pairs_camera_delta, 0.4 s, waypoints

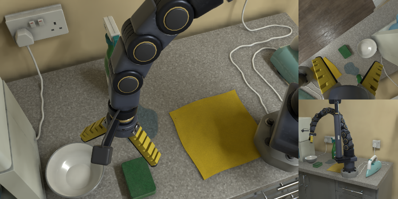R -53 90 568, -11 74 67, -94 -30 18, 88. Camera 801, 0 -55 -83

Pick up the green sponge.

position x=+5 y=+6 z=+10 rotation rx=+10.4 ry=-18.7 rz=-17.0 grip=-1
